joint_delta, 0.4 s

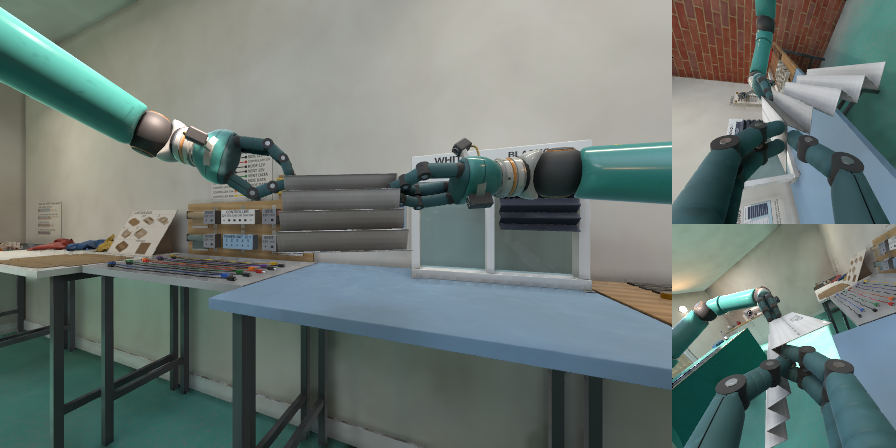R joints 77 66 -39 88 -26 50 -138, 593 -96 1040, 13 99 -7, 89 -15 -43, 0, tips 0 0 143, 12 5 145, -12 3 145. L joints 134 66 -119 73 19 63 83, 608 84 1060, -2 -95 -30, -7 30 -95, 1, tips 0 11 145, 12 -7 145, -12 -6 146. Torso joints 385. Base. Head 0 0. Camera 186 0 982, 100 0 0, 0 -100 0

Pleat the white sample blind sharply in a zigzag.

R499497499498500501498500t500527480i500476487m500478487 L450532561538511461283519t500508500i500489501m500489501 T501 B500500500
